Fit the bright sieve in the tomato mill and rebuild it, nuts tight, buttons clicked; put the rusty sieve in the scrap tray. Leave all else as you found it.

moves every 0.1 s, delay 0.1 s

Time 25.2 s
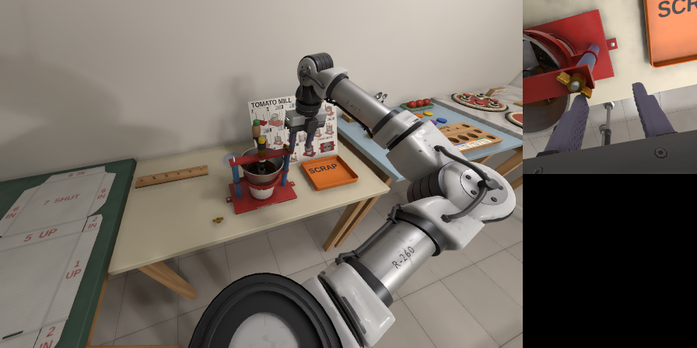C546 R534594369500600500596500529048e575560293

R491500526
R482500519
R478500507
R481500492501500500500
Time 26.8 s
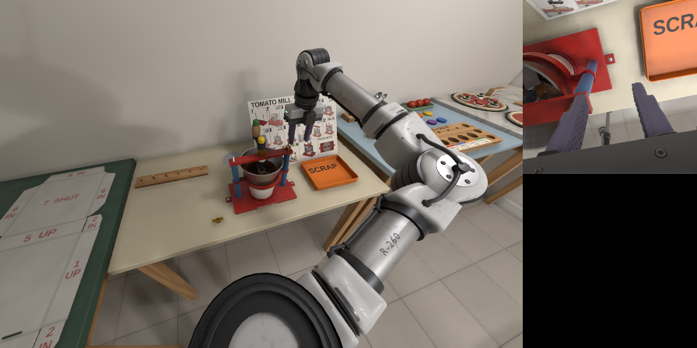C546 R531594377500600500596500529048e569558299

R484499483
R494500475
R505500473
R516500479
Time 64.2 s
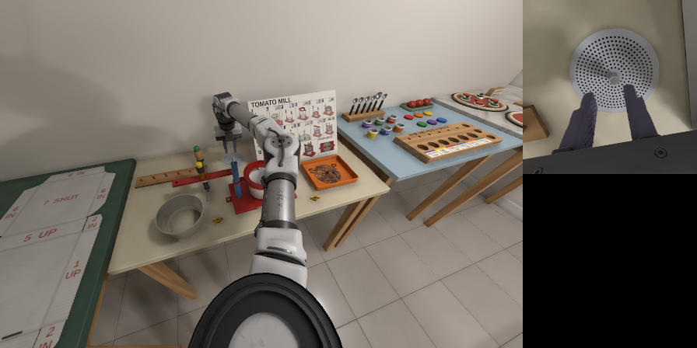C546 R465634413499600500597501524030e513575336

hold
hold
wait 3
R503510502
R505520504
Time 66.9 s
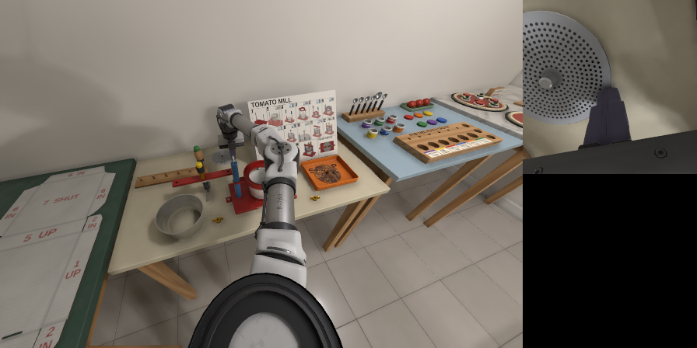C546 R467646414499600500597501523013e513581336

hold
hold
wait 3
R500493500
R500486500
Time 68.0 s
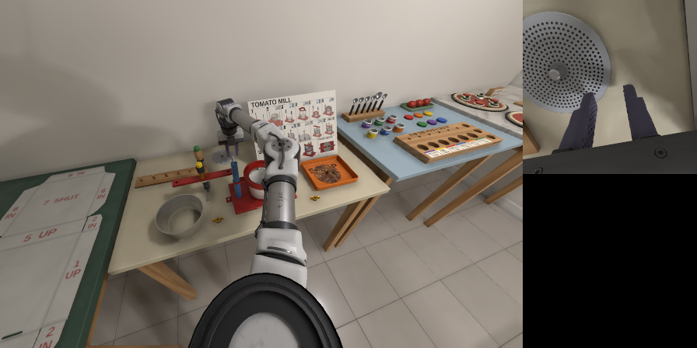C546 R467637414499600500597501523030e513577336

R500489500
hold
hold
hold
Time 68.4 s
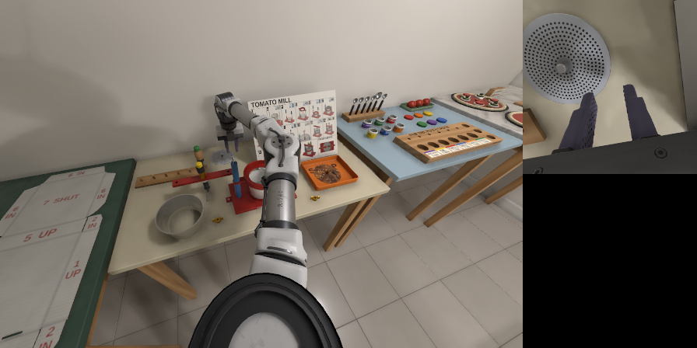C546 R467634414499600500597501523030e513575336

R492500502
R483500505
R473501508
R470501510500501500500
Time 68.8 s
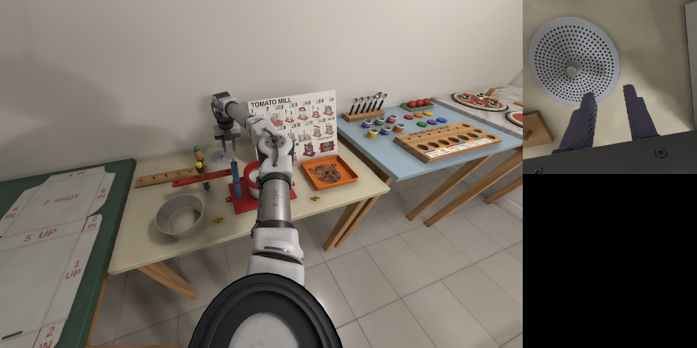C546 R461634416499600500597501523030e505576337

R473500509
R479500508
R488500505
hold
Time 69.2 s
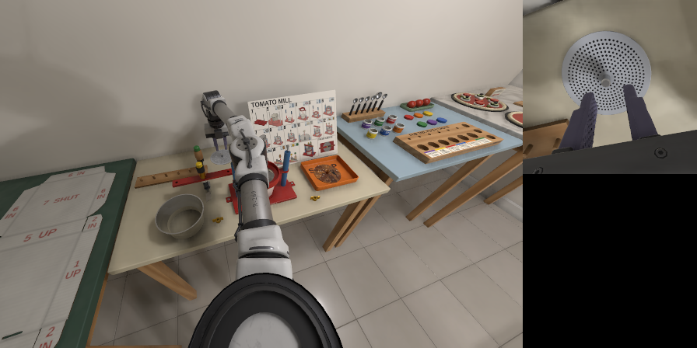C546 R452634419499600500597501522030e489577336

hold
R501500500500500500500
R500500500
hold
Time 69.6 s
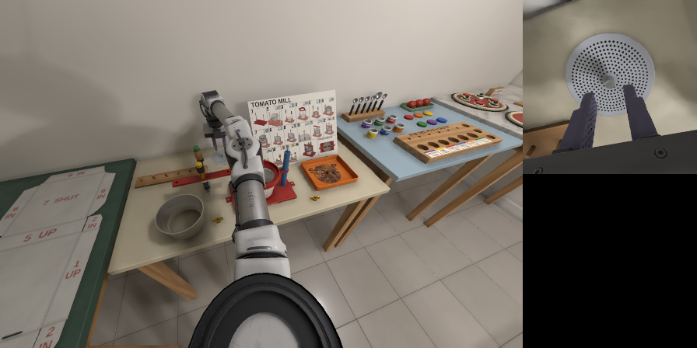C546 R452634419499600500597501522030e489577336

hold
R500510500
R500520500
R500524500
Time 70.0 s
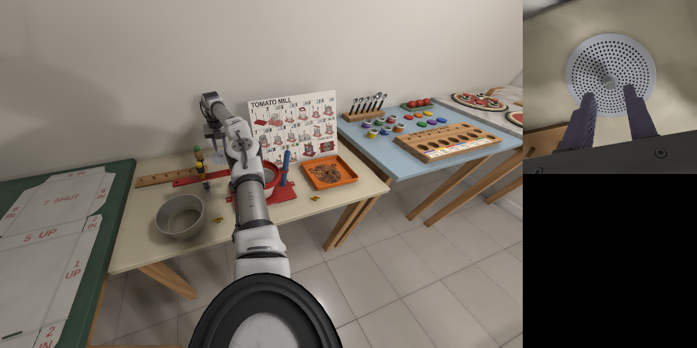C546 R452638419499600500597501522030e489579336

R500520500
R500515500
R500512500
R500507500
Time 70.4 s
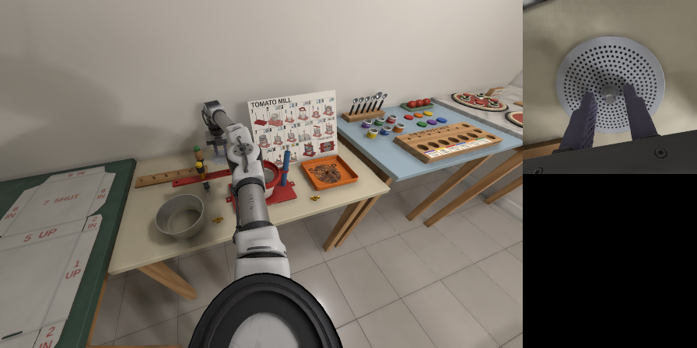C546 R452645419499600500597501522030e489583336

hold
hold
R501500500500501500470
hold
R500500500500500500500
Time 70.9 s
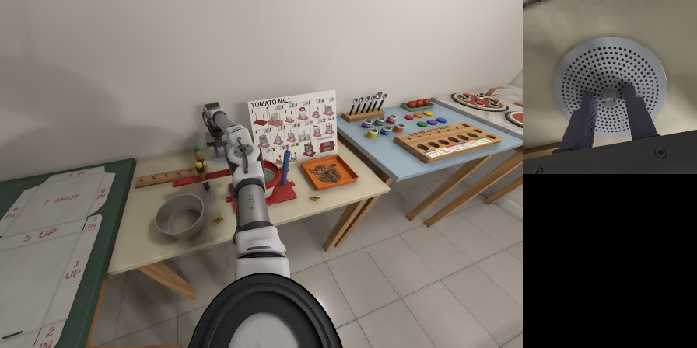C546 R452646418499600500598501522030e490583336

hold
hold
hold
hold
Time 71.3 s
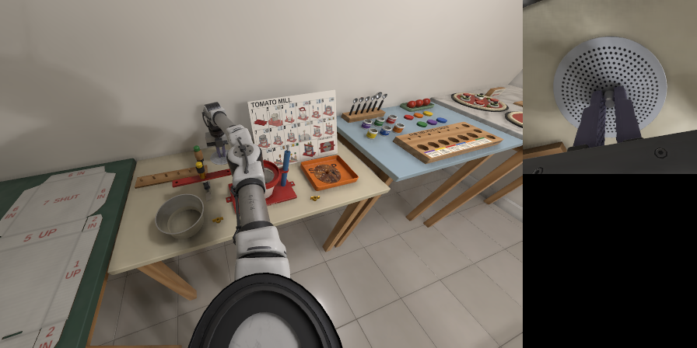C546 R452646418499600500598501522011e490583336

hold
R502491498
R505481495
R512473488
R519470478500499500500
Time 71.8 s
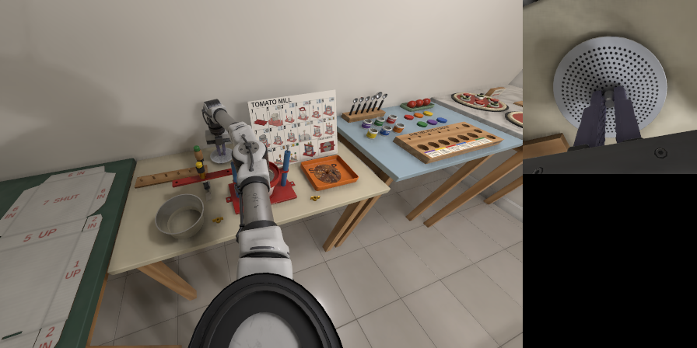C546 R455638415500600500598500522011e497579337

R526468471500498500500
R529465467
R530464466499498500500
R531465465499498500500
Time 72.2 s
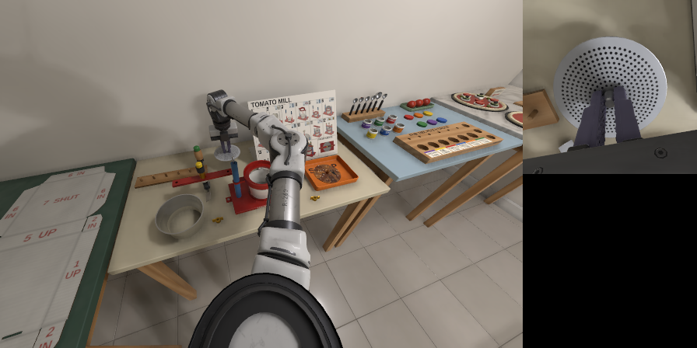C546 R465626404500600501597500524011e522570333

R532467464499498500500
R533470463499498500500
R534473462499498500500
R534477461499498500500
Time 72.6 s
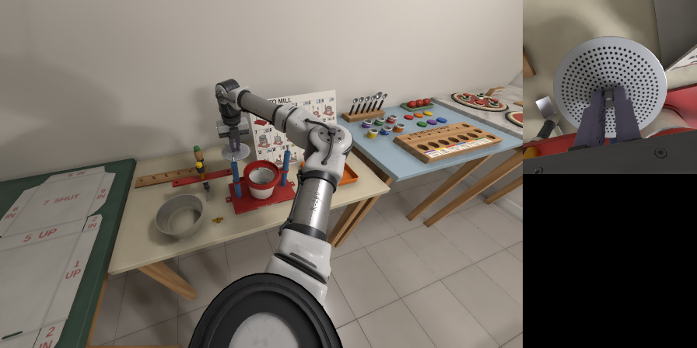C546 R477614390499600501596500527011e541563325

R536483459499498500500
R536488458
R536493458499499500500
R534495461499499500500
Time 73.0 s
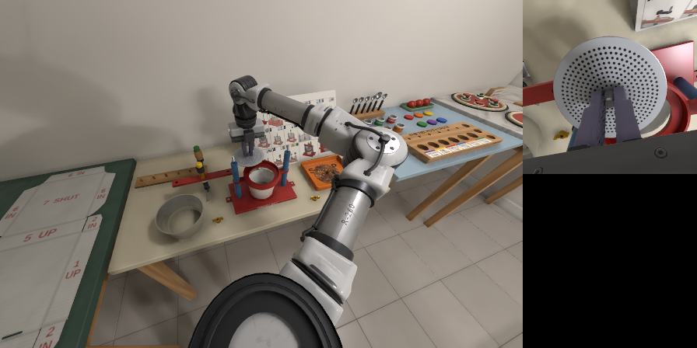C546 R493609371499600500596500529011e558559312

R529497468
R521498476
R511499486
hold
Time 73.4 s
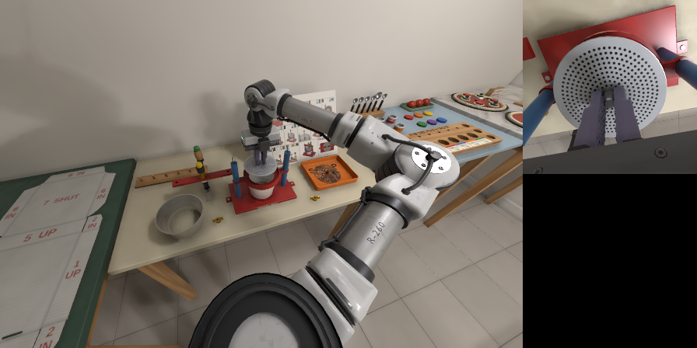C546 R501608363499600500596501530011e567559302

hold
hold
R501507501
R501513501
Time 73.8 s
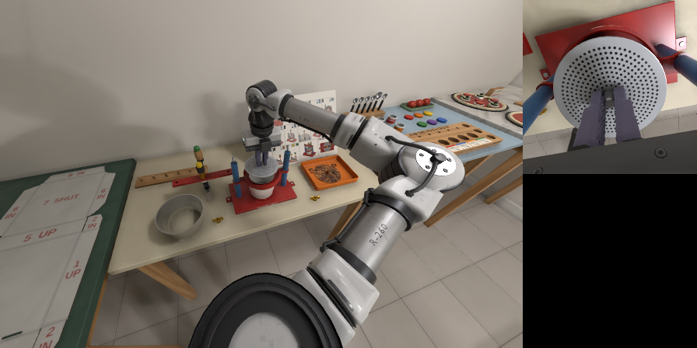C546 R501610363499600500596501530011e567559302

R500516500500500501500
R500514500
R500512500
R500511500
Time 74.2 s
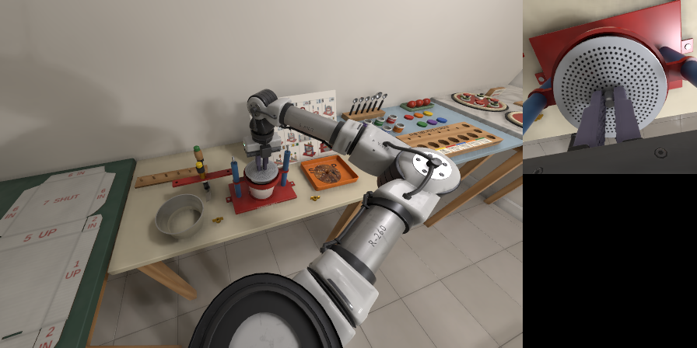C546 R501615363499600500596501530011e568563302

R500510500
R500509500
R500507500
R500507500500500500519
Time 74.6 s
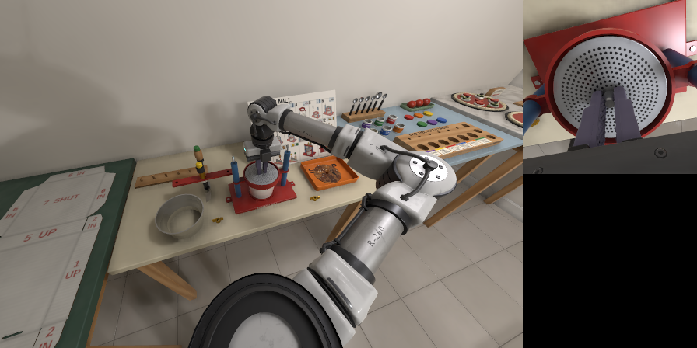C546 R501619363499600500596501530011e569564303

hold
hold
hold
hold
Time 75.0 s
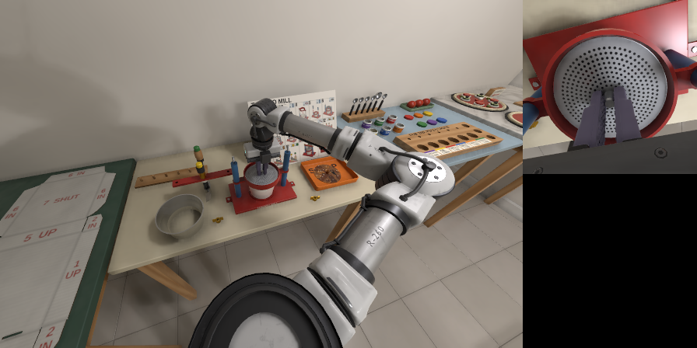C546 R501620363499600500596501530025e569565303

hold
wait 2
R500490499
R499481498
R494478490500503501500
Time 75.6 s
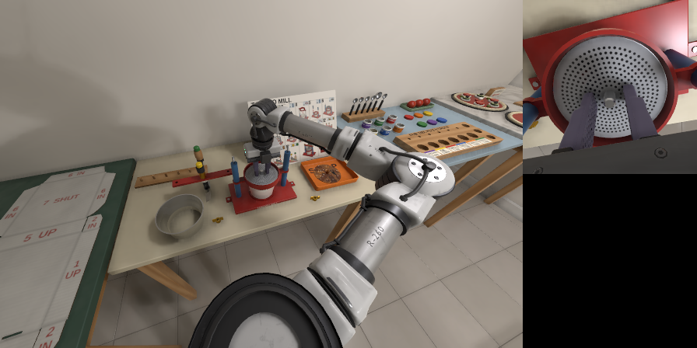C546 R501617362498600500595502530030e569563302

R488482482500508503497e504488491
R482488474500512506500
R478492471500515507500
R474498470500516508500
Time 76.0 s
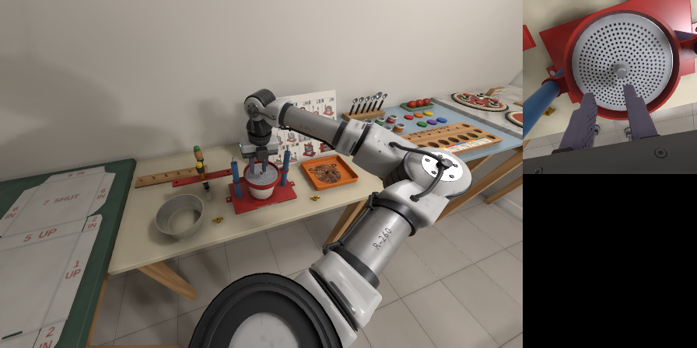C546 R495611355493600501598506518027e571560299

R472502470500517508500
R470506471500517509500
R469508472500517508500
R466511472500517508500
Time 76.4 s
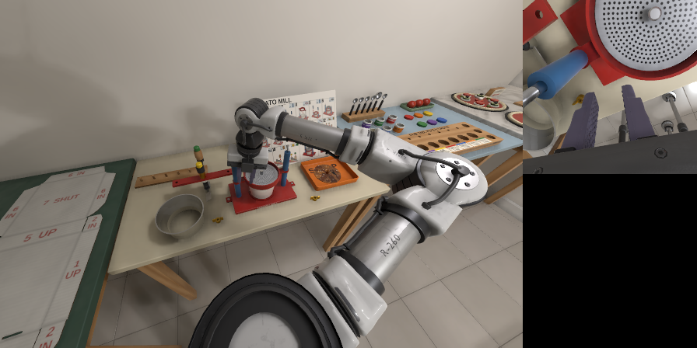C546 R484612343483598504598517495027e572560296

R463513472500517508500
R460516471500516508500
R459517471500514507500
R459518471500511506500
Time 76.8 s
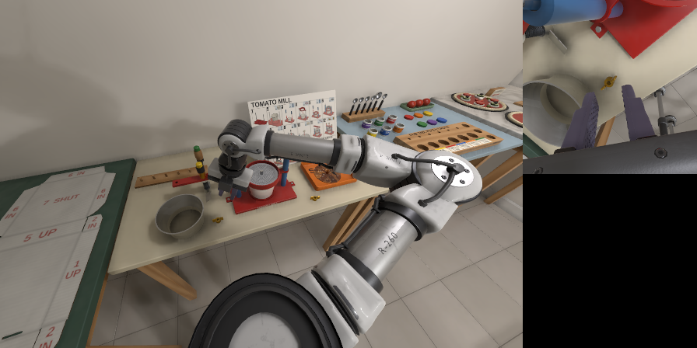C546 R468617332474596510592527473027e569560301

R461517472499508505500
R467514477499505503500
R476511483
R487506491
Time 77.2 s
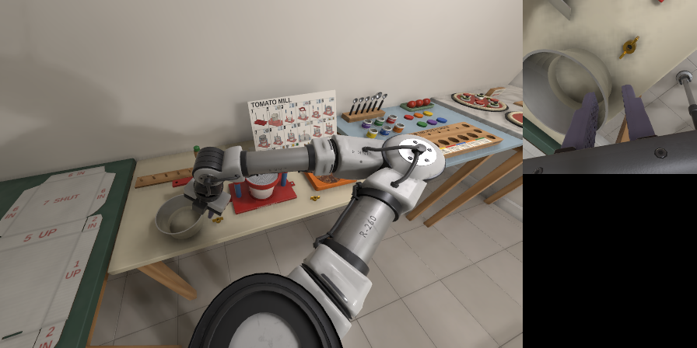C546 R454624322471595512588532464027e560558310

hold
hold
hold
R497509502
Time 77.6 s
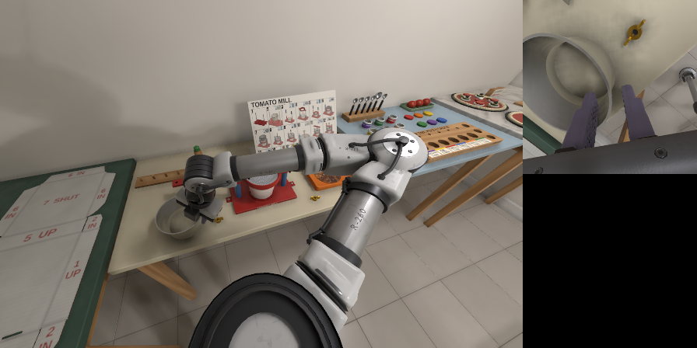C546 R451625320470595512587532463027e558558311

R494517503
R493521504
R494518503
R496514502
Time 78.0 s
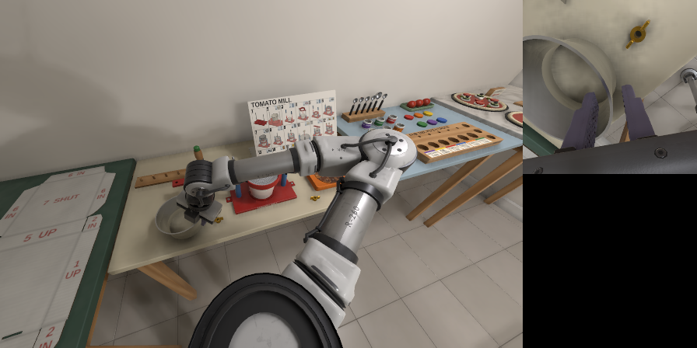C546 R449631322471595512588532464027e555561314

R497511501
R498506501501500500500
hold
R500500500
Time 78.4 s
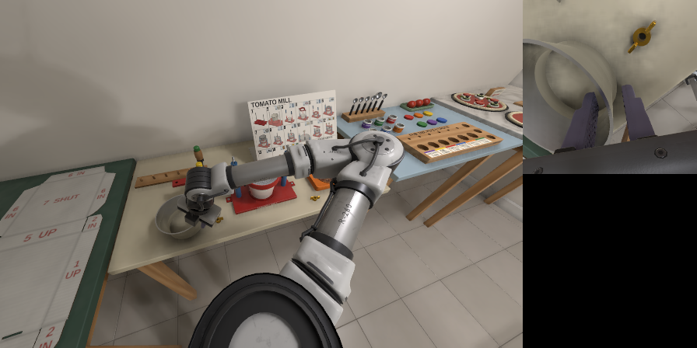C546 R448635322470595513588532464027e554562316

R500500500500500500473
hold
R500500500
hold
hold
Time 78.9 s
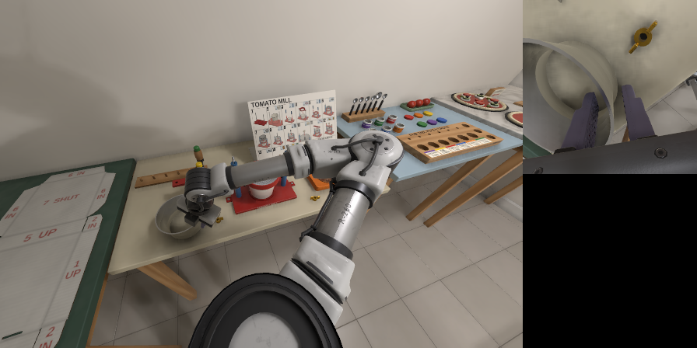C546 R448635322470595513588532464007e554562316

hold
hold
hold
R503491500
R507482500
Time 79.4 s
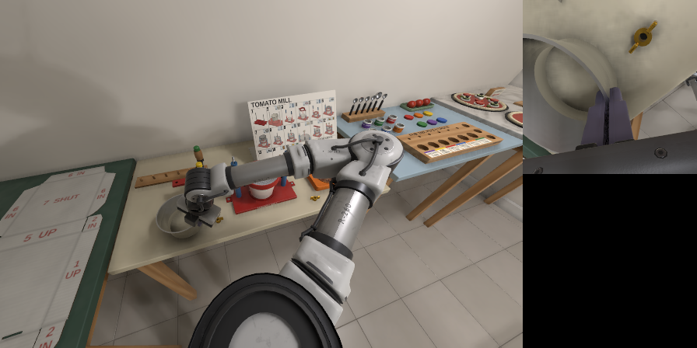C546 R449634322471595512588532464002e555561315

R519475501
R531474501
R542472501
R547471500
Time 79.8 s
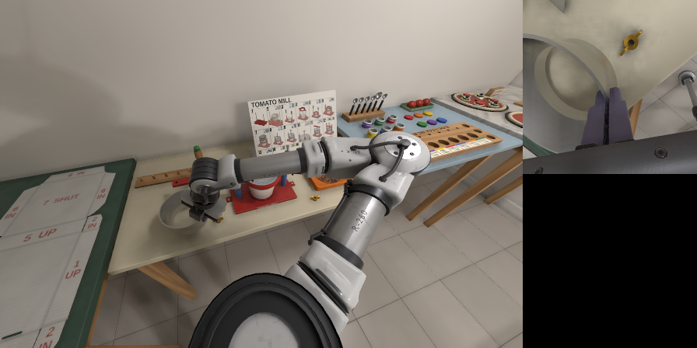C546 R457625322470595512588532464002e566558303

R550472500
R550472501
R550472503
R550473505
